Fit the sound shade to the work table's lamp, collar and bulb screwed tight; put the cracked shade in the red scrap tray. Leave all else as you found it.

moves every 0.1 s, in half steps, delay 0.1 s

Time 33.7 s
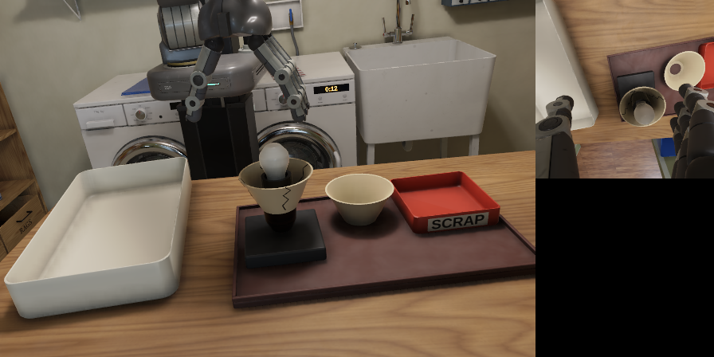C526 R485553426500600500599500483152t500408676i530590678m500590678r470590678e450447511

hold
Ri500503499r500503499
Ri500513494r500513494
Ri500520490r500520490
Ri500527483r500527483
Ri500521485r500521485
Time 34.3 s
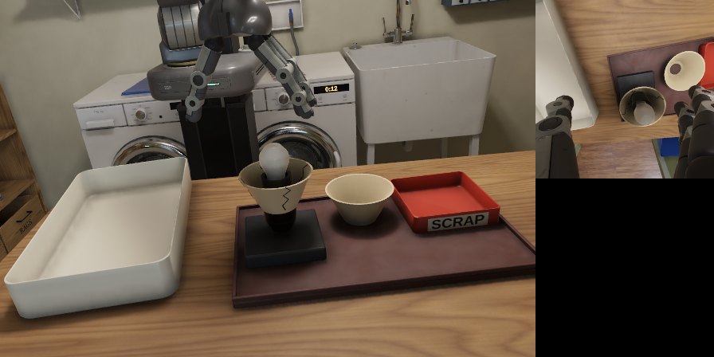C526 R485553426500600500599500483152t500408676i530606671m500590678r470606671e450447511

Ri500513490r500513490
Ri500507494r500507494
hold
hold
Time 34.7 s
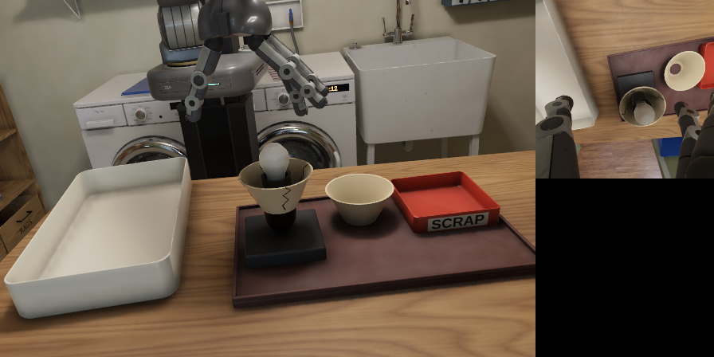C526 R485553426500600500599500483152t500407676i530624658m500590678r470624658e450447511

R500500500500508500500
R502498499500520500500t500501500m500499500
R503496495500540500500t500509500m500491500
R506496492500564500500t500512500m500488500
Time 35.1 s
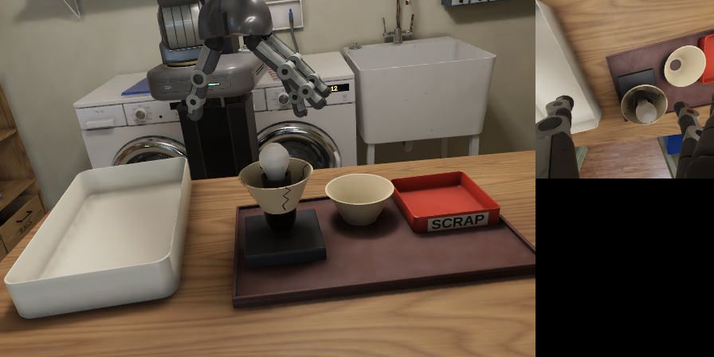C526 R485552426500600500596500472152t500408676i530625657m500589678r470625657e450447511

R505496490500582500500t500511499m500489499
R507494489500594500500t500509499m500490499
R508492488500602500500t500507500m500489500
R508494488500604500500t500507500m500488500
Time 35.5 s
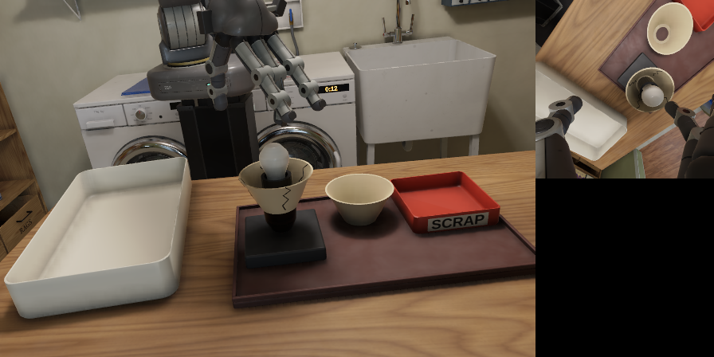C526 R486551424500600500559500419127t500422676i530625657m500573678r470625657e454448511

R508494488500606500500t500507500m500488500
R508492488499606498500t500507500m500488500
R507492486497606500500t500508499m500488500
R508494488500606500500t500508499m500488500
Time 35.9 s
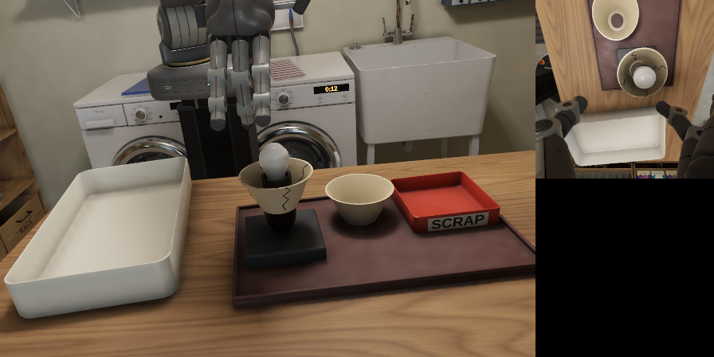C526 R488549421500600500482500402105t500430676i530625657m500558678r470625657e459450510

R508496488500606500500t500509500m500488500
R508498488500606500500t500509500m500488500
R508500488500606500500t500510500m500495500
R507506489500606500500t500510500m500495500
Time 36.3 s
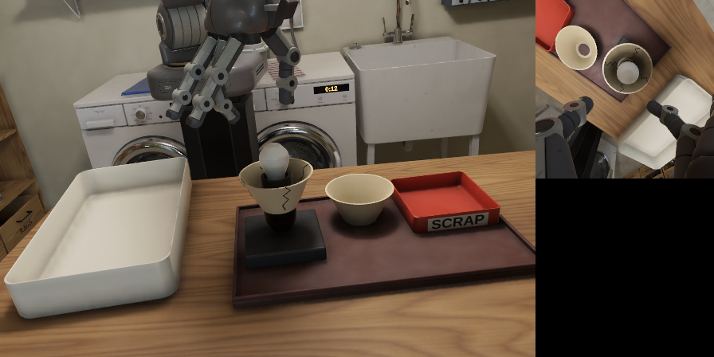C526 R490549418500600500416500446080t500440676i530625657m500544678r470625657e465452510

R507508486498606501500t500510500
R507508489498606501500t500511500
R507508489500606500500t500502500m500496500
R508508488499606498500t500501500m500499500
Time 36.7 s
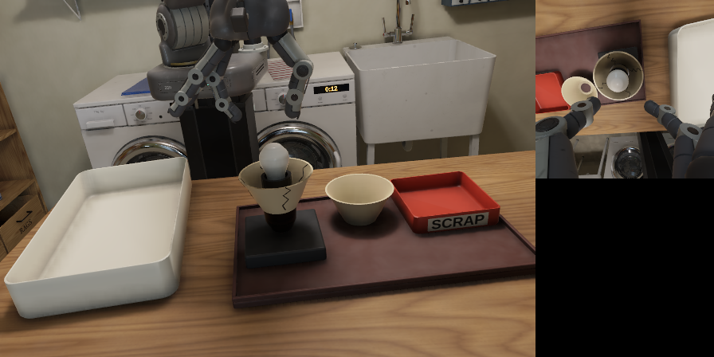C526 R491550415500600500403500524066t500452676i530625657m500541678r470625657e472455509

R508510488499606498500t500505500e541522499
R507510489500606500500t500505500m500501500e543526498
R508508488500606500500t500505500
R507508489498598501500t500505499i500498502m500492498r500498502
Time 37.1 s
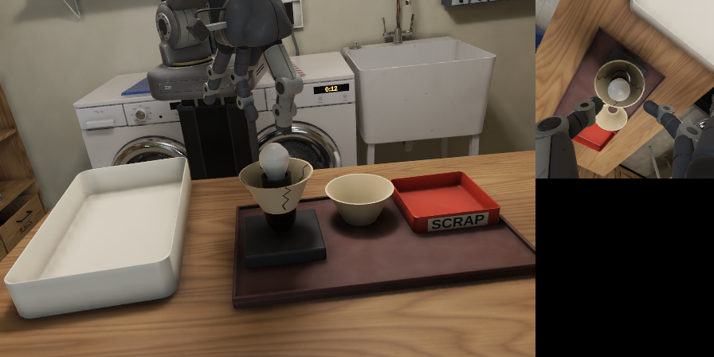C526 R493552413500600500451500587062t500455676i530625657m500540678r470625657e480460508

R505508490498588501500t500502500i500500501m500501500r500500501
R505504493500568500500
R502502493500546500500m500504501
R497502497500524500500
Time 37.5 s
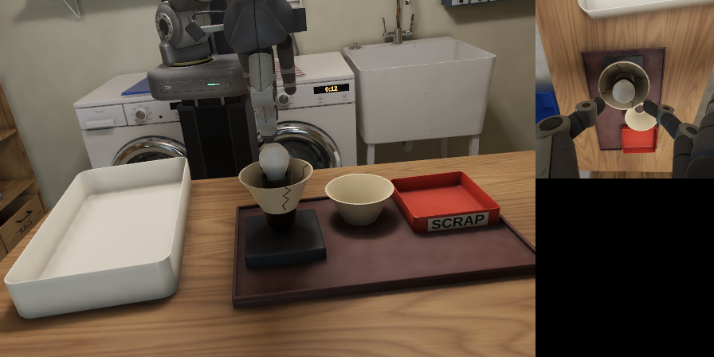C526 R495554411500600500510500600059t500457676i530624658m500540678r470624658e487465508

R500502500500508500500i500501499r500501499
hold
hold
Ri500502498r500502498
R498506501
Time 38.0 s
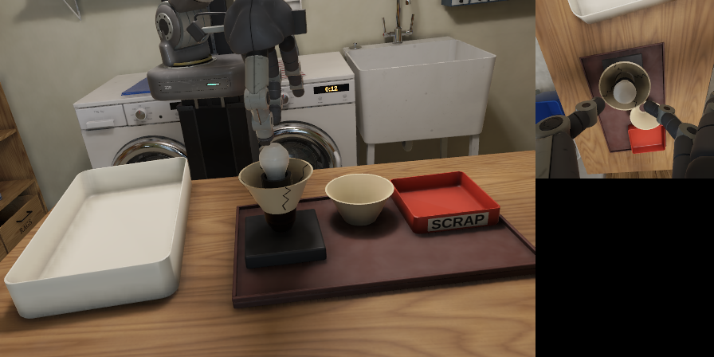C526 R495554410500600500517500599060t500457676i530623658m500540678r470623658e488466507

R498514501
R500528500
R500540500e516516497
R500544500e524524498
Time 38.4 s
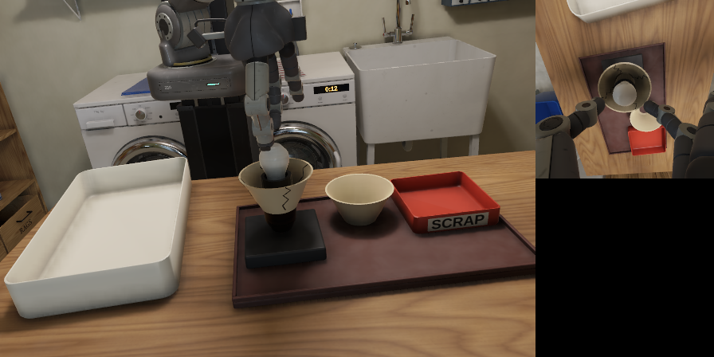C526 R494557410500600500517500599060t500457676i530623659m500540678r470623659e488467507

R501542502e520520496
R498532501e510512497
R497518500t500504500i500502498m500496500r500502498
R500510500t500512500m500488500
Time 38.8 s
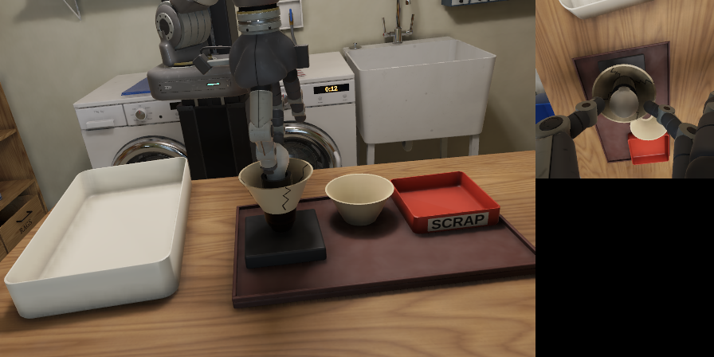C526 R494566411500600500517500599060t500457676i530623659m500540678r470623659e492471506

Rt500512500m500488500
Rt500508500m500494500
Rt500505499i500502498m500492498r500502498
Rt500511496i500498501m500482494r500498501
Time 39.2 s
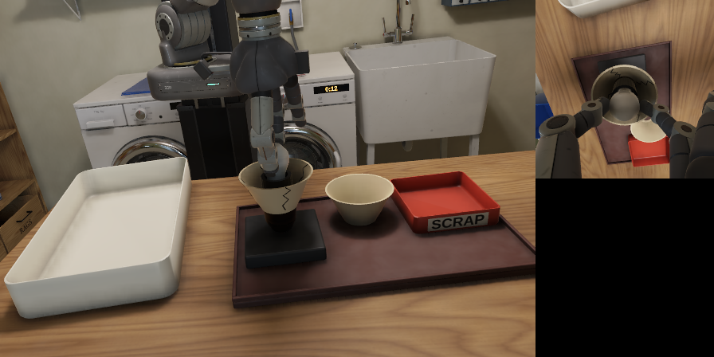C526 R494567410500600500517500599043t500466676i530622659m500532679r470622659e492472506

Rt500517494i500494505m500473490r500494505
R498500501500494500500i500493506r500493506
R498498501500470500500t500518495i500494504m500473491r500494504
R500498500500440500500i500495503r500495503
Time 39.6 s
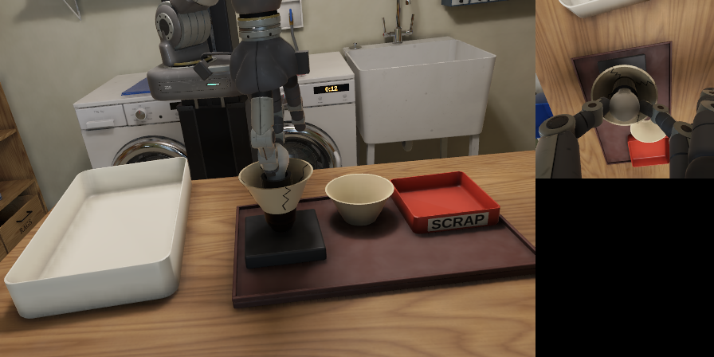C526 R494568410500600500515500599040t500467676i530615666m500530678r470615666e492472506

R500498500500414500500i500495503r500495503
R500498500500396500500i500492505r500493505
R500498500500390500500i500492505r500492505
R500498500500388500500r500496503
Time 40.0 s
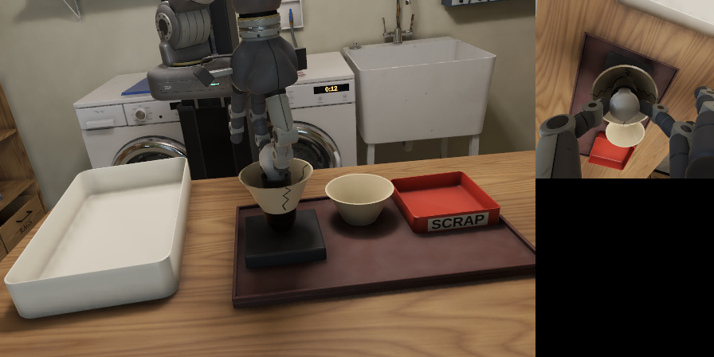C526 R494568410500600500456500590040t500467676i530607670m500530678r470608670e487468504

R500498500500390500500i500496502r500501499
R500498500502390499500r500501499
R500498500502390499500i500498501r500503498
R500498500500390500500i500498501
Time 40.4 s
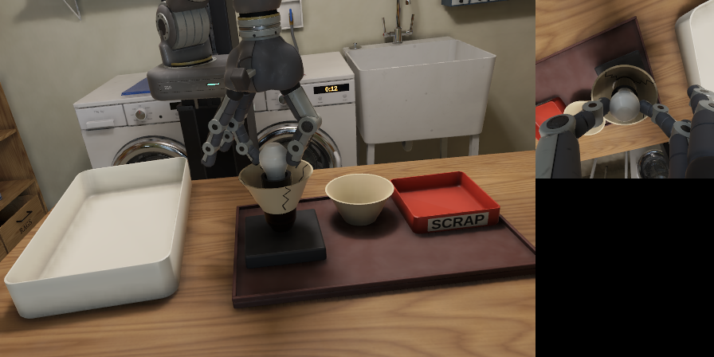C526 R494567410500600500404500526040t500467676i530600674m500530678r470602674e479465502

R500498500500390500500
R500498500500390500500
R500498500500390500500
R500498500500394500500
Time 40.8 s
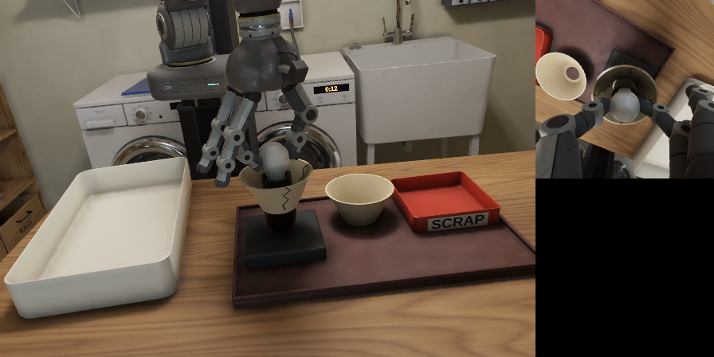C526 R494567410500600500416500445040t500467676i530599675m500530678r470606672e472463500

R500498500502396499500
R498498501502394499500
R500498500500394500500
R500498500500396500500
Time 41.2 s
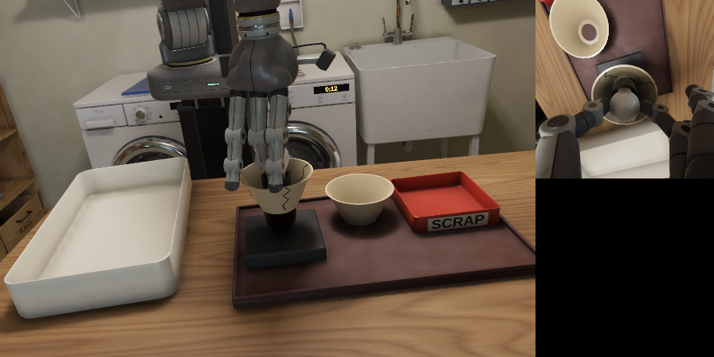C526 R494567410500600500483500402040t500467676i530599675m500530678r470606672e465462498

R500496500500396500500
R498498501500396500500
R498498501500396500500
R500496500501394502500
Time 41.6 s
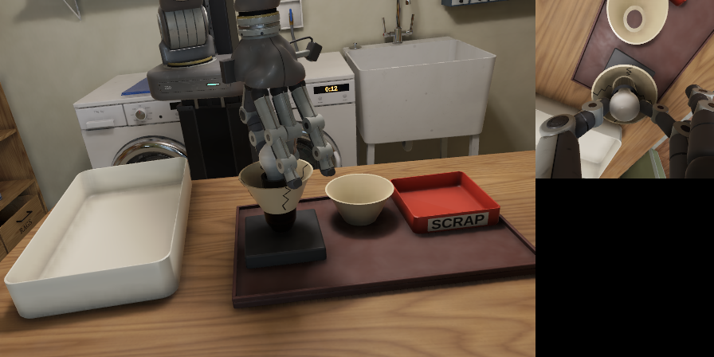C526 R494567410500600499559500419040t500467676i530599675m500530678r470606672e460462496

R500496500501394502500
R498498501500396500500
R498498501500396500500
R500496500500396500500
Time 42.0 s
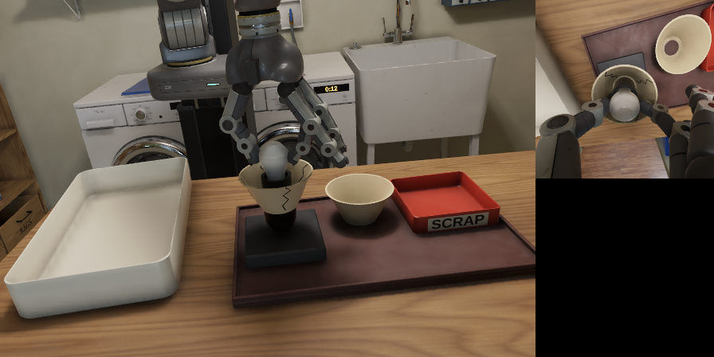C526 R494567410500600500599500486040t500467676i530599675m500530678r470606672e454462494

R500496500500394500500
R500496500500394500500
R500496500500396500500
R500496500500396500500
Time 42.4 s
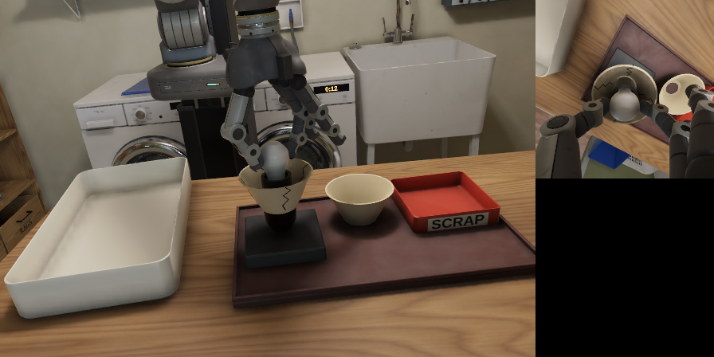C526 R494567410500600500578500562040t500467676i530599675m500530678r470606672e449463491

R500496500500402500500
R500496500498414501500t500514496i500499500m500478493r500501499
R500496500498444501500t500505499m500491498r500501500
R500498500500474500500t500499500i500501500m500501500r500501500
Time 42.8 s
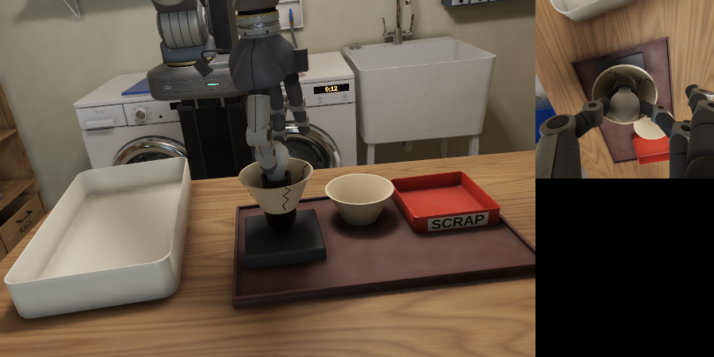C526 R494567410500600500516500599040t500467676i530598675m500530678r470606672e445465490

R500498500500492500500t500498500i500501500m500502500
R500498500500498500500t500497500m500502500
Rt500496500m500503500
Rt500495500i500511493m500505500r500509494
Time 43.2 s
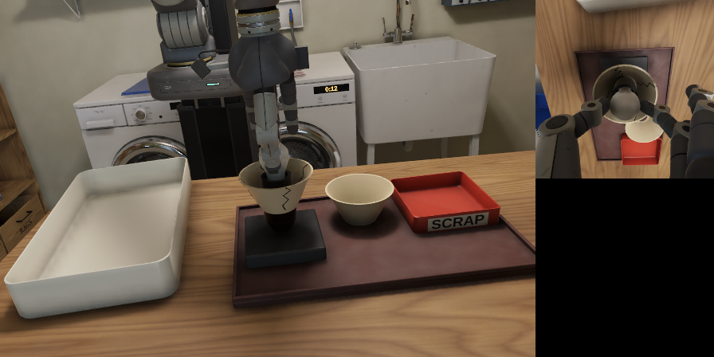C526 R494566410500600500504500600045t500465676i530599675m500533678r470606672e444465489

Ri500515491m500504500r500511492
Ri500516490r500509494
R498500501500504500500i500513490r500512491
R498500501500528500500i500508493
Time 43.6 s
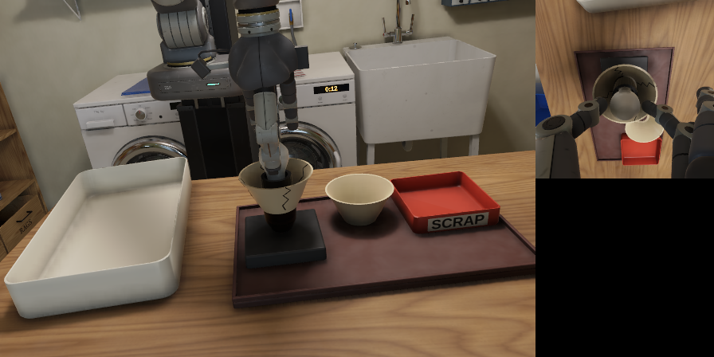C526 R494566410500600500504500600053t500461676i530613666m500538678r470613667e444465489

R500500500500556500500i500505496r500506495
R501500502500580500500i500510492r500505496
R500500500500594500500i500509492r500504496
R500498500500600500500i500504496
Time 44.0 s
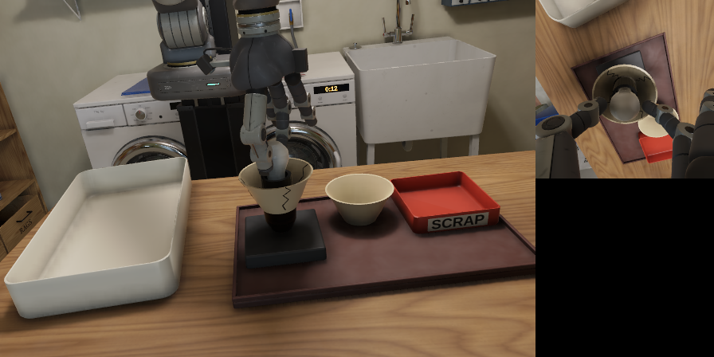C526 R494567410500600500542500591054t500460676i530620661m500538678r470621660e446464490

R499500498500604500500r500504496
R500500500500606500500r500503497
R498500501500604500500
R498498501500604500500
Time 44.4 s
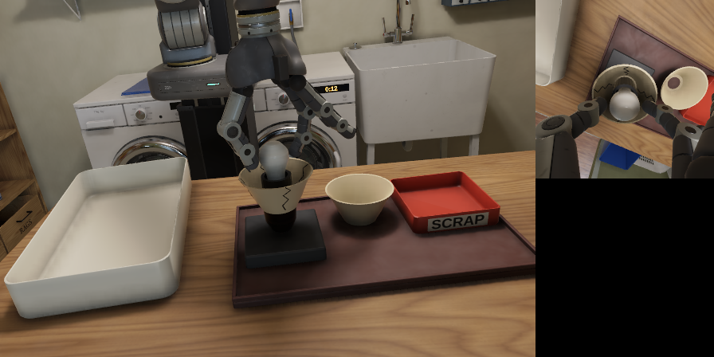C526 R495567410500600500594500534054t500460676i530624657m500538678r470621660e451463492

R500500500500606500500r500503497
R500500500500606500500
R500500500500604500500r500503497
R498500501500604500500r500503497
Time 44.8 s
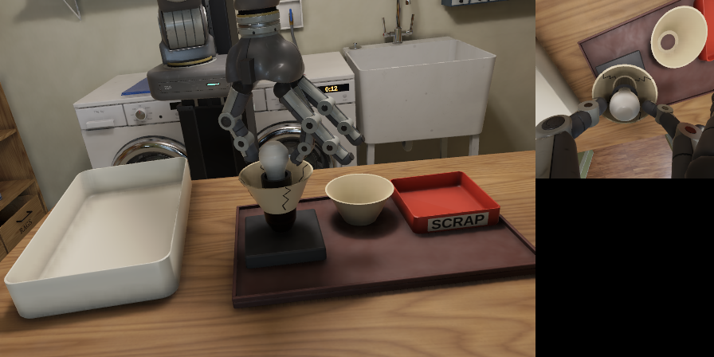C526 R494567410500600500590500456054t500460676i530624657m500538678r470619662e456462494

R498500501500604500500r500503497
R500500500500604500500r500507494e530498514
R501500502500604500500
R501500502500604500500r500507493
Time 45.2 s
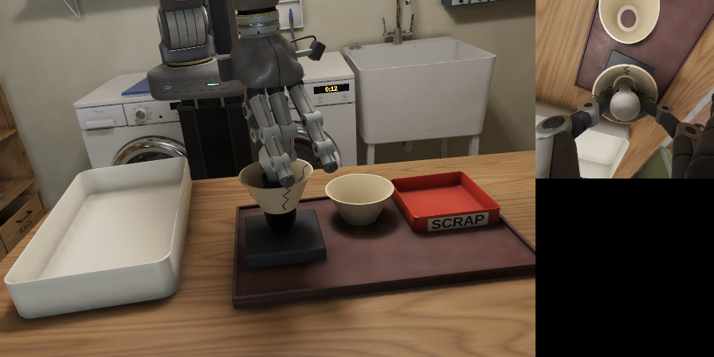C526 R494567410500600500531500405054t500460676i530624657m500538678r470618663e462462496

R500500500498604501500r500503497
R500500500498606501500r500502498
R500500500500606500500r500502498
R500500500499606498500r500504496
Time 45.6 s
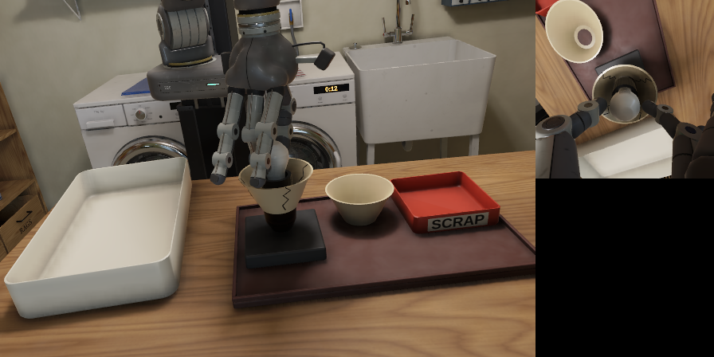C526 R494567410500600500452500412054t500460676i530624657m500538678r470622659e468462499

R500500500499608498500
R501498502500610500500
R500500500500610500500
R500500500500610500500
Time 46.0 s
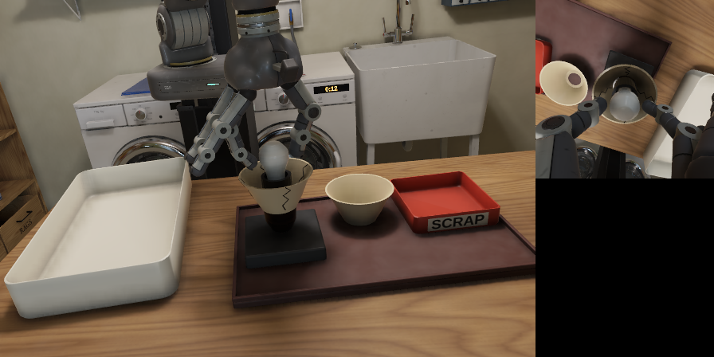C526 R495566411500600500403500476054t500460676i530624657m500538678r470622660e474463501

R498500501500610500500
R498500501500610500500
R500500500500610500500
R500500500500610500500
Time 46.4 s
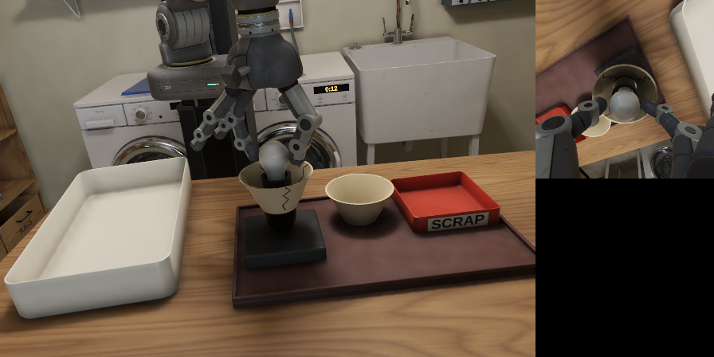C526 R494567411501600500418500557054t500460676i530624657m500538678r470622660e481465503

R500502500500610500500
R500500500501602502500
R498500501501590502500t500502500m500498500r500503497
R500500500500562500500t500510500m500489500
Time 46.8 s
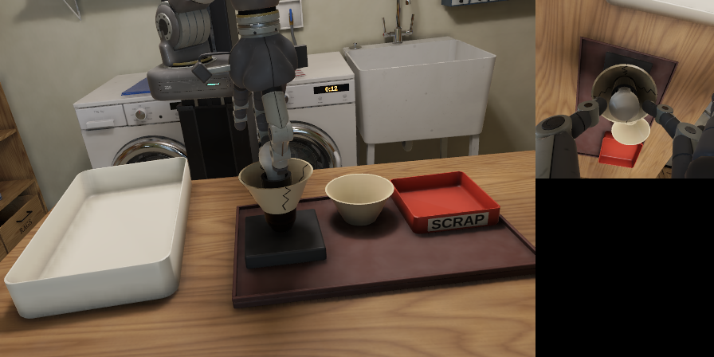C526 R494567411500600500486500599054t500460676i530624657m500538678r470622660e488469505

R500500500500530500500t500503500m500495499r500503498
R499500498500510500500t500501500m500498500
Rt500504499m500494499
R498500501t500511498i500495505m500483496r500497503
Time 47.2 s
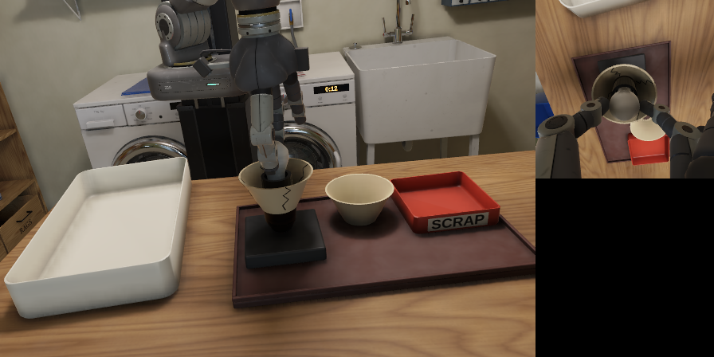C526 R495567410500600500517500599045t500464676i530624657m500533678r470623659e491471505

Rt500517495i500493506m500474491r500493506
Rt500518494i500493506m500473490r500493506
R500498500500478500500t500519494i500492506m500473490r500492506
R500498500500448500500t500518495i500492506m500473491r500492506
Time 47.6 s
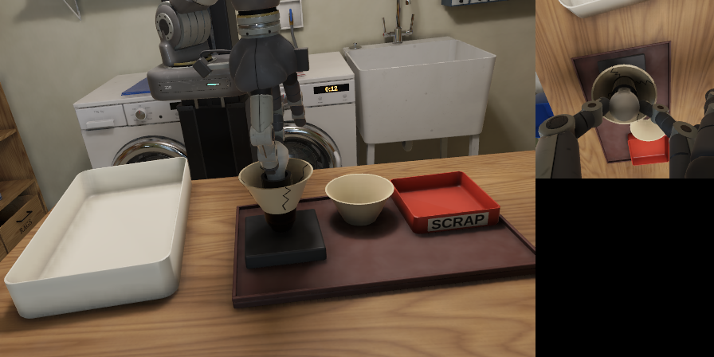C526 R495567411500600500516500599040t500466676i530618662m500530678r470618663e491471505

R500498500500422500500i500492506r500492506
R500498500500402500500i500492505r500492505
R500498500500392500500i500492505r500494504
R500498500500390500500
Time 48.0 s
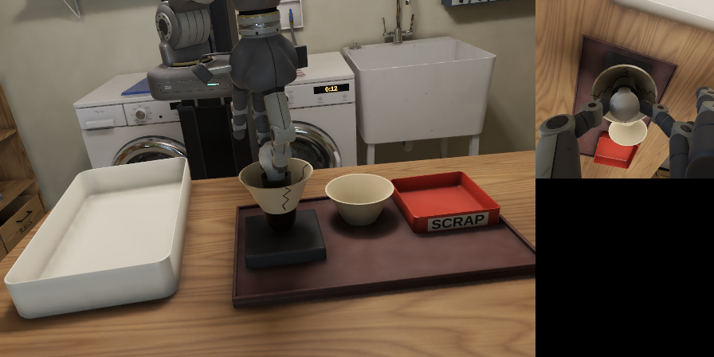C526 R494567411500600500462500592040t500467676i530609669m500530678r470609670e486468504

R500498500499388498500i500494504r500495502
R500498500499390498500r500497501
R500498500500390500500i500497501r500497501
R500498500500390500500i500500499r500495503
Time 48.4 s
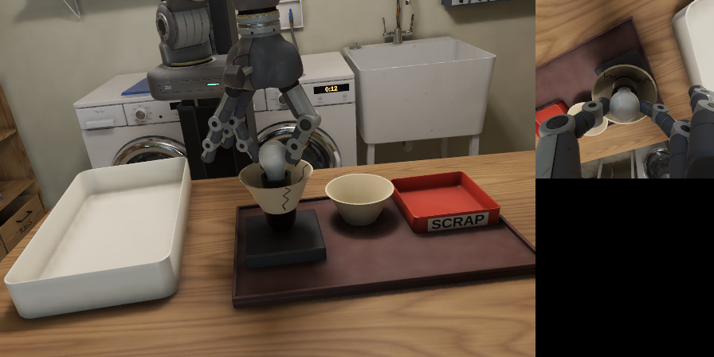C526 R494567410500600500405500533040t500467676i530602674m500530678r470602673e479464502

R500498500500390500500i500500499r500494503
R500498500500390500500i500497501
R500498500502390499500i500494503
R500498500502392499500r500498501
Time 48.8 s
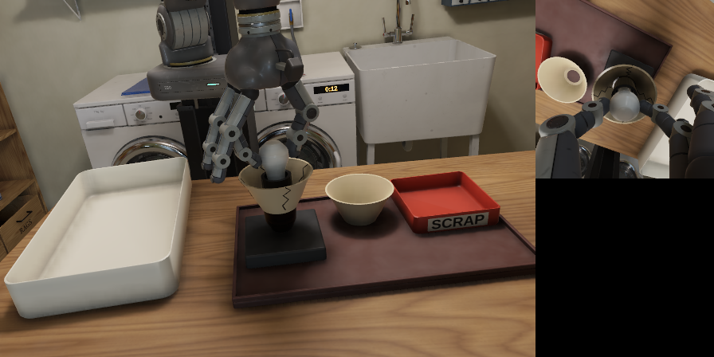C526 R494566410500600500413499451040t500467676i530600674m500530678r470597676e472462500

R500498500500396500500
R501498502500396500500
R501498502500394500500
R500496500502394499500
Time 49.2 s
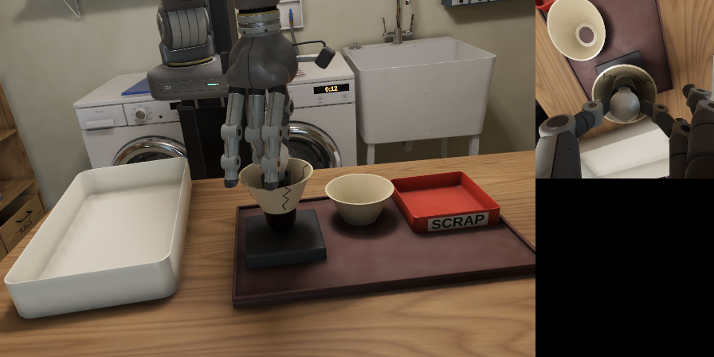C526 R494566410500600500476500403040t500467676i530595676m500530678r470595676e466462498

R498496501502396499500
R500498500500396500500
R498496501500396500500
R498496501501394502500
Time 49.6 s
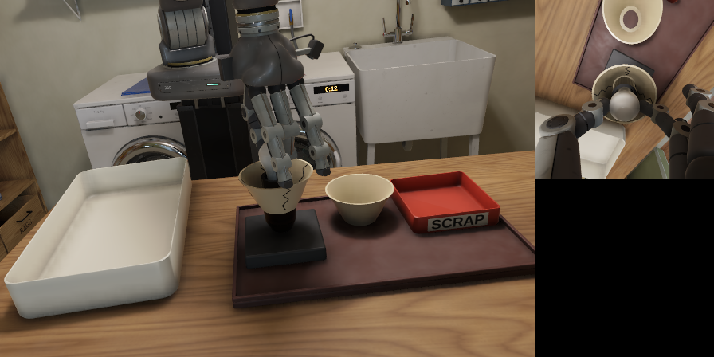C526 R494566410500600500554500416040t500467676i530595676m500530678r470595676e460461496

R500498500501394502500
R498496501500396500500
R498496501500396500500
R498498501500394500500
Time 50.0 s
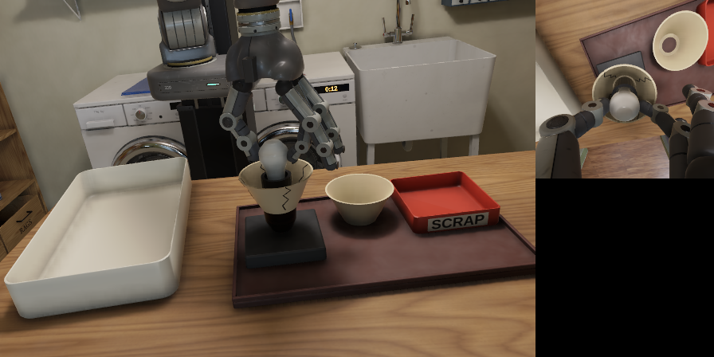C526 R494566410500600500598500480040t500467676i530595676m500530678r470595676e454462494

R498496501500394500500
R500496500500396500500
R500496500500398500500
R500496500498398501500
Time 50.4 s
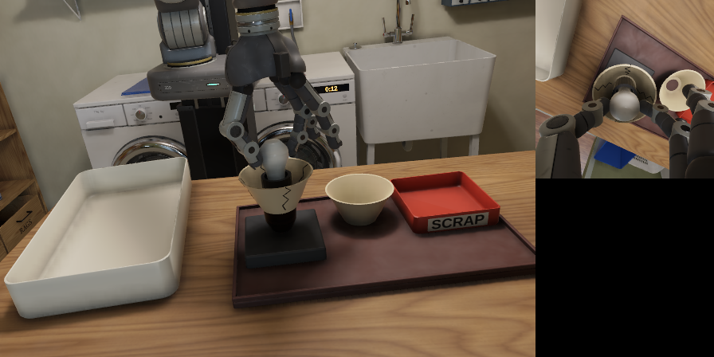C526 R494566410501600500582500557040t500467676i530595676m500530678r470595677e449463492

R500496500498402501500
R500496500500410500500
R500494500500432500500
R498492501498462501500
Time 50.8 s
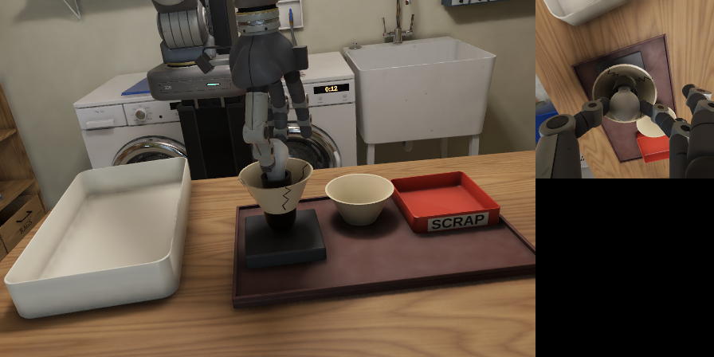C526 R495566410500600500522500598040t500467676i530595676m500530678r470595677e445465490

R501494502500484500500
R500498500500496500500
hold
hold
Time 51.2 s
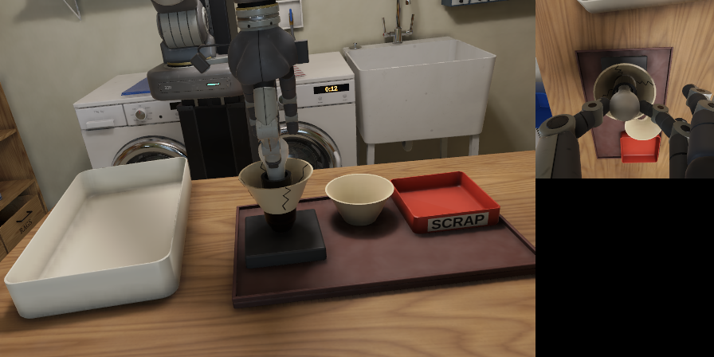C526 R495565410500600500504500600040t500467676i530595676m500530678r470595677e444465490

hold
R500490500
R500476500
R500456500
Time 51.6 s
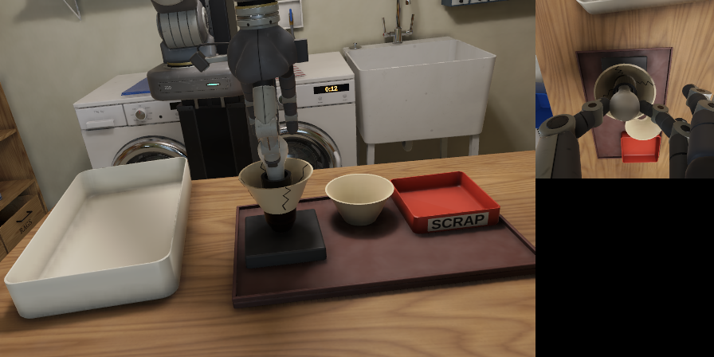C526 R494563410500600500504500600040t500467676i530595676m500530678r470595677e444464490

R500438503500504500500
R499432508500516500500
R497434515500530500500
R495456525501552502500
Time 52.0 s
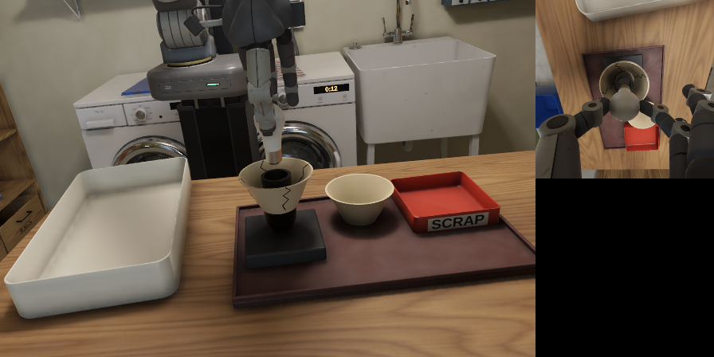C526 R494550412500600499513501599040t500467676i530595676m500530678r470595677e444460494

R494478534503572500500e514468538
R494498539502584499500e523464546
R492508543500590500500e520466546
R491512545500592500500
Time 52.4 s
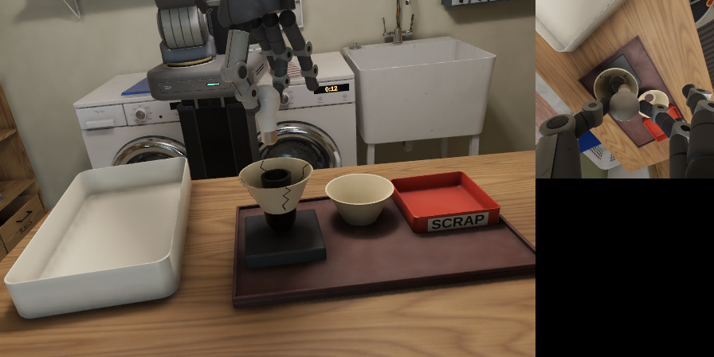C526 R493546419500600500564500577040t500467676i530595676m500530678r470595677e447453502

R492514543500594500500
R492516543500596500500
R494516545500596500500
R492518543502596499500
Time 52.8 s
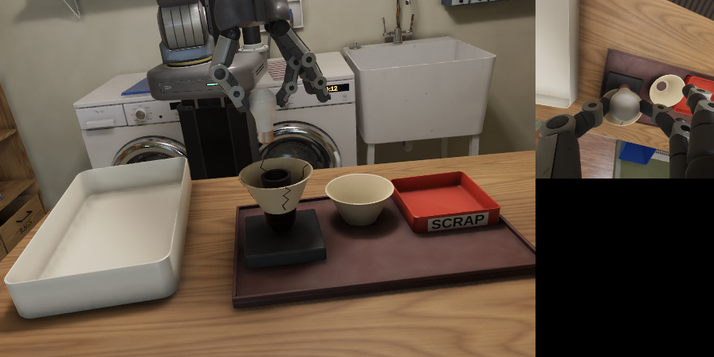C526 R491550429500600499599500515040t500467676i530595676m500530678r470595677e449447511

R491522542502596499500
R492524541501596502500
R494526539501596502500
R494528539500596500500
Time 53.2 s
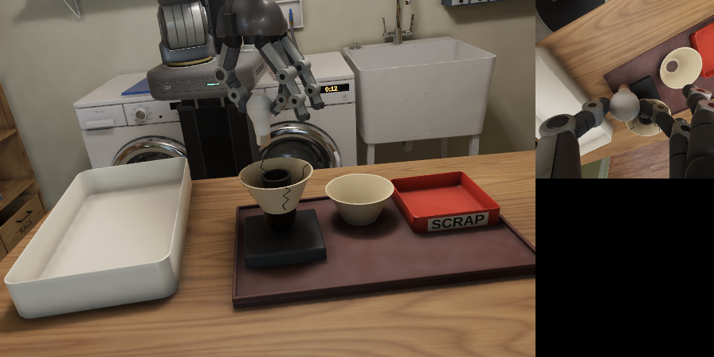C526 R490555438500600500583500445040t500467676i530595676m500530678r470595677e451444518

R493528538500596500500
R493528538500596500500
R494528536500596500500
R494528536499596498500
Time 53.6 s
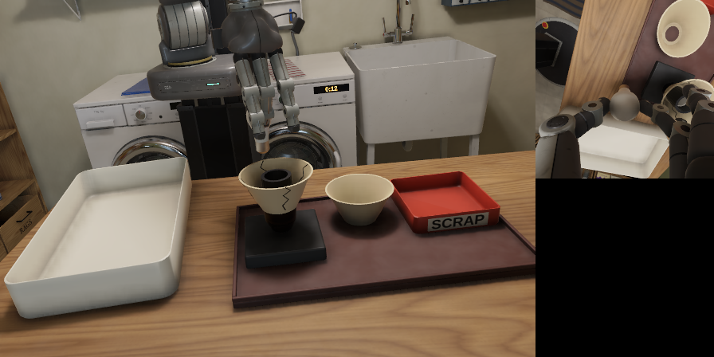C526 R488561446499600500525500403040t500467676i530595676m500530678r470595677e454442523

R494532536499594498500
R494540536502590499500
R495554531502576499500
R497570521500556500500
